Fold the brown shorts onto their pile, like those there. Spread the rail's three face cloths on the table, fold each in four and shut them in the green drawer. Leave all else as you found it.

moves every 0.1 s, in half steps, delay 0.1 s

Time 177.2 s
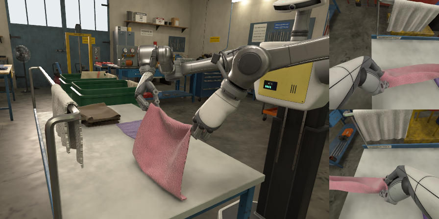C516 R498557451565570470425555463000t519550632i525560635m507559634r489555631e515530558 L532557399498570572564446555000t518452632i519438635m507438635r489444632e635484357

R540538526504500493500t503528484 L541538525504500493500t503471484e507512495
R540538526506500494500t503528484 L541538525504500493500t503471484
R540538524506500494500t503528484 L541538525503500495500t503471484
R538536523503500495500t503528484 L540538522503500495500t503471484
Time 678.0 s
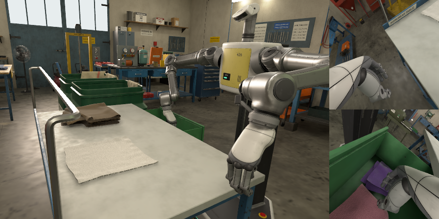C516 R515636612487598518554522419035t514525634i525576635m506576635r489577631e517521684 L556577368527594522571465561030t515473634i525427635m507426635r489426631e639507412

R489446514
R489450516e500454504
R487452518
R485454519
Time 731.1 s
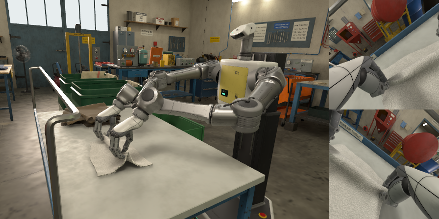C516 R436601482495600497416494446004t518545632i520565636m506564635r489559632e494544581 L465595434498600499584502554002t518455632i518437636m505439635r489444631e576552433

R498488502504502494500t503529485 L502484500t504469484
R498490502t503529485 L502488502t504469484
R500492502t503529485 L502490502t504469484
R502496502500500500500t503529485 L502494502t504469484
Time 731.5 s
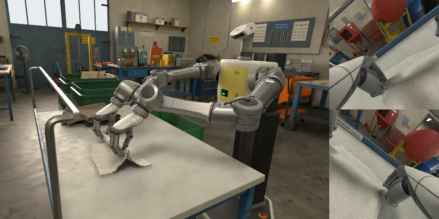C516 R436599482499600499416498446004t518545632i520565636m506564635r489559632e495542579 L465593433498600499584502554002t518455632i518437636m505439635r489444631e576551432

Rt503529485 Lt504469484
R502498504t503529485 Lt504469484
R502496504t503529485 L502496502t504469484
R502488504t503529485 L502488502t504469484
R502478504t503529485 L502476502500500498500t504469484
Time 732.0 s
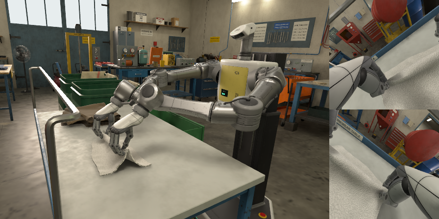C516 R436599482499600500416499446004t518545632i520565636m506564635r489559632e495542578 L465593433498600499584502554002t518455632i518437636m505439635r489444632e576551432

R502470504500500498500t503529485 L502470504t504469484
R502468504t503529485 L504468504t504469484
R504468506t503529485 L504468504502500498500t504469484
R506466506502502498500t503529485 L504466504t504469484
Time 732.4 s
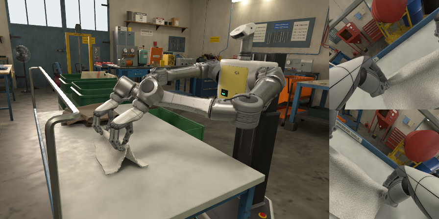C516 R436593482500600500416499446004t518545632i520565636m506564635r489559632e494538579 L465587434499600499584501554002t518455632i518437636m505439635r489444632e575548432

R504466506t503529485e502476492 L506464504t504469484
R504468506t503529485 L508466506500500498500t504469484
R506468506t503529485 L508468506t504469484
R508472506500500498500t503529485 L508470508500500498500t504469484
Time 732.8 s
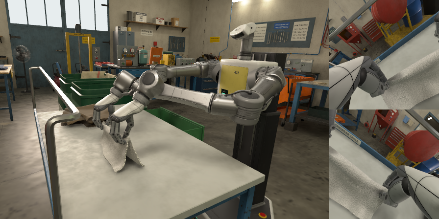C516 R436587482500600500416500446004t518545632i520565636m506564635r489559632e493535579 L466581434500600500584500554002t518455632i518437636m505439635r489444631e575545431

R508476508t503529485 L508474508502500498500t504469484
R510482510502500498500t503529485 L510480510t504469484
R512484512502500498500t503529485 L514486513502500496500t504469484
R515486517502500498500t503529485 L515486517t504469484
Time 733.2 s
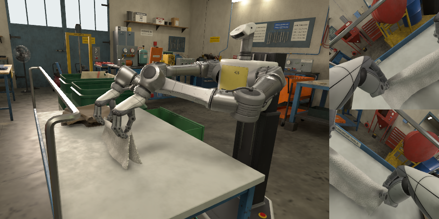C516 R438582484502600501416502446004t518545632i520565636m506564635r489559632e492532581 L468576436501600501584498554002t518456632i518437636m505439635r489444631e575542431

R519486523502500496500t503529485 L519486523t504469484e498490498
R523488527t503529485 L523488527500500498500t504469484
R525488533t503529485 L527488533502500496500t504469484
R529490537502502498500t503529485 L529488537t504469484
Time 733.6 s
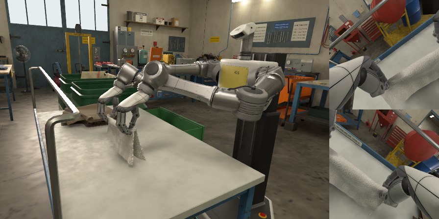C516 R442580488503600502416504446004t518545632i520565636m506564635r489559632e490530588 L472574440503600502584497554002t518456632i518437636m505439635r489444631e577541429

R530490539502500496500t503529485 L530488539502500496500t504469484
R534490541502500496500t503529485e490492538 L534490541t504469484
R534492543502500496500t503530485e490490540 L536492543502500496500t504469484
R534492545502500496500t503530485 L534492543502500496500t504469484
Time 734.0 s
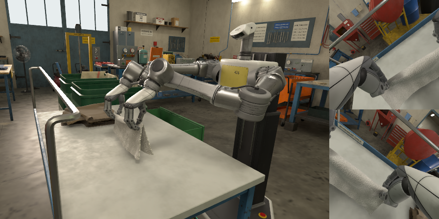C516 R448578495504600503416505446004t518545632i520565636m506564635r489559632e488530595 L478572447505600503584495554002t518456632i518437636m505439635r489444631e579541428

R534496543502500496500t503530485 L532494543502500496500t504469484e500502500
R532494541502500496500t503530484 L532494541502500496500t504469484e500494500
R532498539504500494500t503530484 L534498539502500496500t504469484
R531498537t503530484 L531498537502500496500t504469484
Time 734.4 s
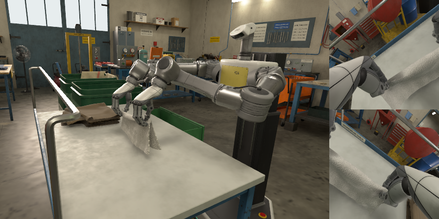C516 R455577505506600504416507446004t518545632i520565636m506564635r489559632e487528607 L486571457507600504584492554002t518456633i518437636m505439635r489444631e581541427

R531498535502500496500t503530484 L529498537502500496500t504469484
R529498535502500496500t503530484 L529498537502500496500t504469484
R529498537504500496500t503530484 L531498535502500496500t504469484
R529498535504500496500t503530484 L531498535502500496500t504469484
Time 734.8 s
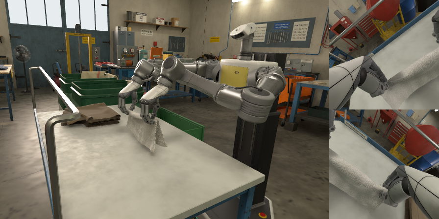C516 R461577512509599506416510446004t518545632i520565636m506564635r489559632e486527614 L491571464508599505583490554002t518456633i518437636m505439635r489444631e581542427

R529500533502500496500t503530484 L529498535502500496500t504469484
R529500533502500496500t503530484 L529498533502500496500t504469484
R527500533502500496500t503530484 L527500533502500496500t504469484
R527498533502500496500t503530484 L527500533502500496500t504469484e496496502
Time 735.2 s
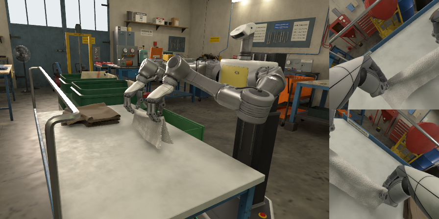C516 R467578518511599507417513446004t518545632i520565636m506564635r489559632e487527619 L497571471510599507583488554002t518456633i518437636m505439635r489444631e581543427

R527500533502500496500t503530484 L527500533502500496500t504469484e498482498
R527500531502500496500t503530484 L527498529502500496500t504468484e500474496
R525500529504500496500t503530484 L525500529502500496500t504468484e498478498
R523500527t503530484 L525500529502500496500t504468484i503524490e498476498
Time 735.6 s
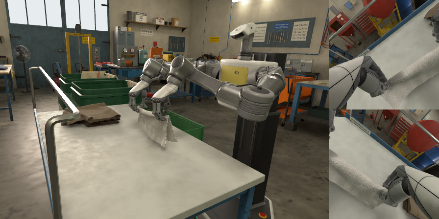C516 R472578525513599508417515446003t518545632i520565636m506564635r489559632e487527625 L502572477512599508583485554002t518456633i518437636m505439635r489444631e580540427

R521502527502500496500t503530484 L525502527502500496500t504468484r500501500e498472498
R523502527t503530484 L523500527t504468483i501525489m501512494e498482500
R523500525502500498500t503530484 L521500525502500498500t504468483i492521490r500502500e494496504
R521500525502500498500t503530484 L521500525502500496500t504468483m500513494e494502504
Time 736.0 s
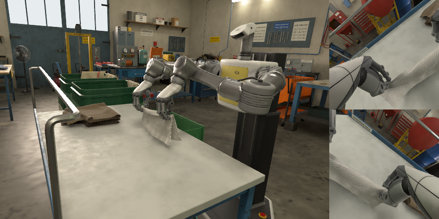C516 R477578531515598509417517446003t518544632i520565635m506564635r489559632e488526631 L507572484514599509582483554000t518455633i527439636m506439635r489445632e580535427

R519504523t503530484 L521502521502500496500t504468483i495524489e496498502
R517500523502500498500t503530484 L519500521t504468483e498486500
R517504521t503530484 L519502519502500498500t504468483i495524489e498482500
R515500519502500496500t503530484 L517500519t504468483e496482502
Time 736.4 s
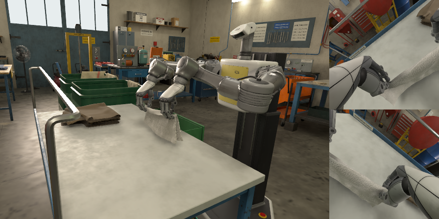C516 R480579535516598510418519446003t518544632i520565635m506564635r489559632e488526634 L511573488516598510582481554000t518455633i528440636m505439635r489446632e579534427

R513502519t503530484 L515502517t504468483e494492504
R511500516t503530484 L513500515500500498500t504468483
R510500510t503530484 L510500508t504468483
Rt503530484 Lt504468483
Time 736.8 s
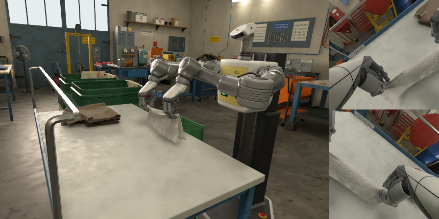C516 R483580539517598511418520446003t518544632i520565635m506564635r489559632e489527637 L514574492517598511582480554000t518454633i526440636m505439635r489446632e578531428

Rt503530484 Lt504468483
Rt503530484 Lt504468483
Rt503530484 Lt504468483
Rt503530484 Lt504468483
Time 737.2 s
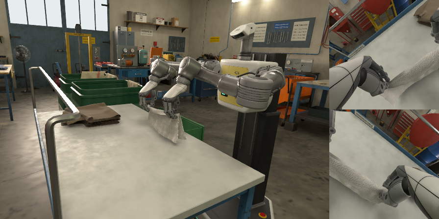C516 R484580539517598511418521446003t518544632i520565635m506564635r489559632e489526637 L514574492517598511582480554000t518454633i526439636m505439635r489446632e578531428

Rt503530484 Lt504468483
Rt503530484r500499500 Lt504468483
Rt503530484 Lt504468483
Rt503530484 Lt504468483
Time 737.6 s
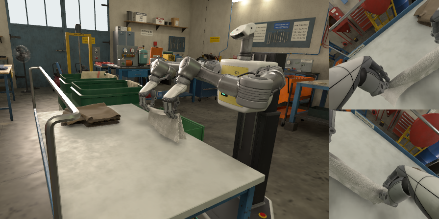C516 R484580539517598511418521446003t518544632i520565635m506564635r489558632e489526637 L514574492517598511582480554000t518454633i526439636m505439635r489446632e578531428

Rt503530484 Lt504468483
Rt503530484 Lt504468483
Rt503530484 Lt504468483
Rt503530484 Lt504468483
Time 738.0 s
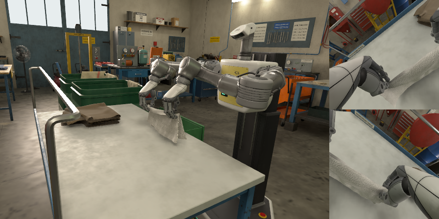C516 R484580539517598511418521446003t518544632i520565635m506564635r489558632e489526637 L514574492517598511582479554000t518454633i526439636m505439635r489446632e578531428

Rt503530484 Lt504468483
Rt503530484 Lt504468483
Rt503530484 Lt504468483
Rt503530484 Lt504468483
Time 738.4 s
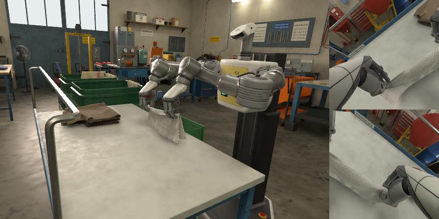C516 R484580539517598511418521446003t518544632i520565635m506564635r489558632e489526637 L514574492517598511582479554000t518454633i526439636m505439635r489446632e578531428

Rt503530484 Lt504468483
R500500500502500500500t503530484 Lt504468483
R498504498502500498500t503530484 L498502498502500498500t504468483
R494510494504500496500t503530484 L494508494502500494500t504468483
R492516492504500494500t503530484 L490512492504500494500t504468483
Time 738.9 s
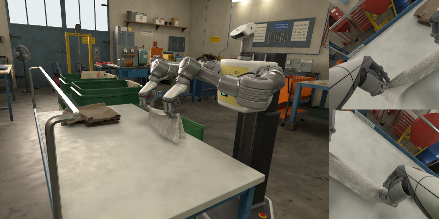C516 R483580538518598512418522446003t518544632i520565635m506564635r489558632e489527636 L514574492518598512582478553000t518454633i526439636m505439635r489446632e578532428

R490516490504500494500t503530484 L488514492504500494500t504468483
R488516492506500492500t503530484 L486516489504500492500t504468483
R488516490506500492500t503530484 L486516489504498492500t504468483
R484514487506500492500t503530485 L484516487506498492500t504468483
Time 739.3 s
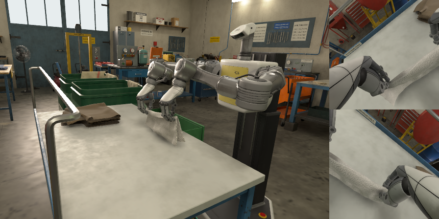C516 R481584537524596516420529447003t518544632i520565635m506563635r489558632e488528632 L511578490524596515580472553000t518455633i526440636m505439635r489446632e578533428

R482514487506500492500t503530485 L482516487506500492500t504468483
R482512487506500492500t503530484 L480514487506500490500t504468483
R480512489506502492500t504531484m500489496 L479514485506500490500t504468483
R478512487506502490500t504531484e495500466 L475516483506500492500t504468483
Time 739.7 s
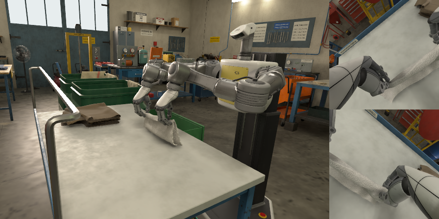C516 R478587534529594520422535448003t518544632i520564635m506563635r489558632e487529628 L508581488529594519578465552000t518455633i526440636m505439635r489446632e577535429

R478512487506500490500t504531484 L475516483506500492500t504468483
R481510485506500490500t504531484 L477518483506500490500t504468483
R480510487506500490500t504531484 L477518483506500490500t504468483
R480514487506500490500t504532484r500499500 L477520483506500490500t504468483
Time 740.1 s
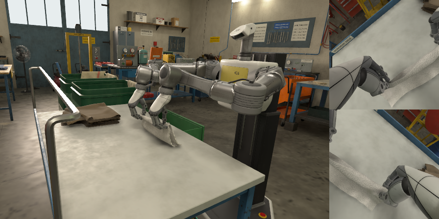C516 R473590531537590525425544451003t518544633i520564635m506562635r489558632e487530620 L502585484537590524575456549000t518455633i526440636m505439635r489446632e574537431

R482514487506500490500t504532484 L477522483506500490500t504468483
R482514487506500490500t504532484 L479524483506500490500t504468483
R482514489506500490500t504532483m499489495 L479524485506498488500t504467483
R484514489508500490500t504532483i502477490 L479524485506498490500t504467483
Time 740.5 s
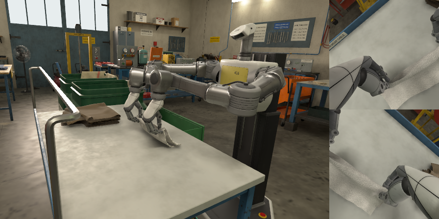C516 R469593528544585529429552453003t517543633i520564635m506562635r489558632e486531612 L497590480544585529571447546000t518455633i526440636m505439635r489446632e571540434

R484514489508500490500t504532483 L478524487506500490500t504467483
R486514489506500490500t504532483 L481522485506500490500t504467482
R486512491506500490500t504533483i491481492m500488495r500498499 L482522487506500490500t504467482r500501500
R486512491506500492500t504534483i490483493 L482520487504500492500t504467482
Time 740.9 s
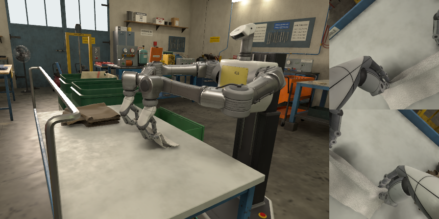C516 R466597526550580534433561456002t517543633i532559634m506563635r489558632e487533604 L492595477551579533566439544000t518455633i526440636m505439635r489446632e567542438

R488512492504500492500t504533483 L482520487504500492500t504467482
R490512494504500492500t504533483i494478491m500488495 L484518487504500492500t504467482
R490512496506500492500t504534483m500487495r500498500 L484516489504500494500t504467482
R492510496506500494500t504534482i494478490 L486514491504500494500t504467482
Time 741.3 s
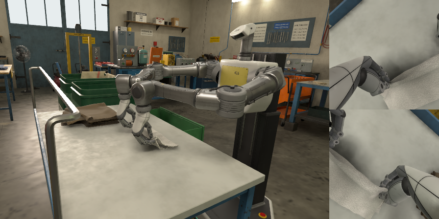C516 R463599524555575536437566459003t517543633i526562636m506562635r489557631e488535597 L488599475556575536562434541000t518455633i526440636m505440635r489447632e563544442

R494510496504500494500t504535482 L488514494504500494500t504467482
R494508498504500496500t504535482i496477490 L490512494502500494500t504467482
R494508498504500496500t504535482 L492510494502500496500t504467482
Rt504535482 L496506496t504467482
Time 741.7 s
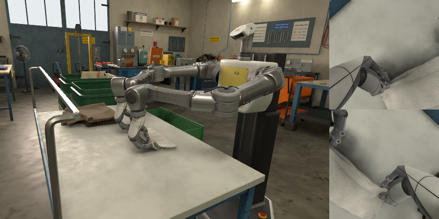C516 R462601523558571539440570461002t517543634i526562636m506562635r489556632e489536593 L486602473559571538560430539000t518455633i526440636m505440635r489447632e560545445

Rt505536481m500487494r500498499 Lt504467482
Rt505536482i491480491 Lt504467482
Rt505536482 Lt504467482
Rt505536481 Lt504467482
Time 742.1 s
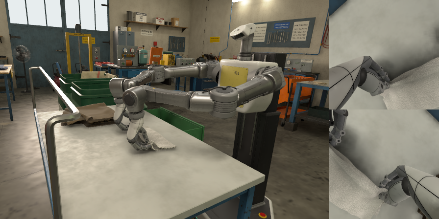C516 R461602523559570540441571462002t517543634i529560636m507562636r489556632e490537591 L485603473559571539559429539000t518455633i526440636m505440635r489447632e559545446

Rt505536481i493478490m499486494r500498500 Lt504467482
Rt505536481 Lt504467482
Rt504532485i496480491m499488495r500499500 Lt503471485i495520491m500511496r500499500
R504496504t502518493i502486494m500493497r500502499 L504496502t501484493i497512495m501507498r500497500
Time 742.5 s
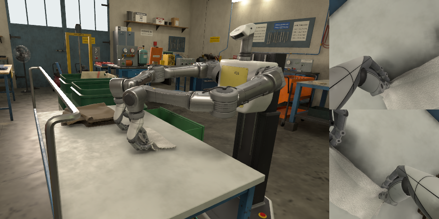C516 R461602523559570539441571462002t517543634i520563636m506561636r489555632e490537591 L485603473559571539559429539000t518455633i526440636m505440635r489447632e559545446

R506494504t500500499i504497498m500500499r500508499 L506494502t499502500i500501499m501499500r500492500
R506494504t499494500i500502499m500502499r500508500 L506492502t499507501i504498499m501496500r500489500
R506494504t499496500i500499499m500500499r500506500 L506494504i502497499m501497500r500492500e492492506
R506494504t500497500i500499499m500500499 L504494504t499507501i502496500m501498500
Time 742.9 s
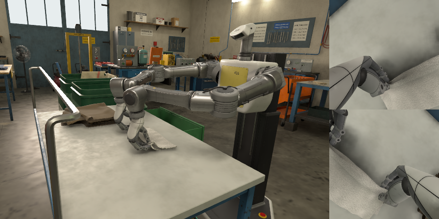C516 R462601523559570540441571462010t516538634i525564636m507564636r489563631e490536592 L486602473559571539559429539006t517460634i524439635m506437635r489438631e560544445

Rt499497500i499502499m500502499r500504500 L504494504i501497500m500498500r500498500
R506496502t499493500i499506499m500507499r500507500 L506496502t499505500i500495500m500495500r500495500
Rt498489500i499511500m500511500r500509500 Lt499507500i499492500m500492500r500492500
Rm500508500r500508500 Lt499507499i499492500m500492500r500491500
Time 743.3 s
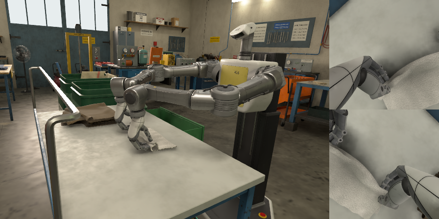C516 R462601524559570540441571462019t516532634i524568635m507568635r489568631e489536592 L486602473559571539559429539017t516466635i525433635m507433635r489433631e560543445

R500498500498500502500t499496500i501504501m500504501 L500498502498500502500t499505500
R496500498496500504500t500501500r500502500 L498498500496500504500
R492502496494502508500 L496498498494500508500
R490502494492502510500 L494498494494500510500
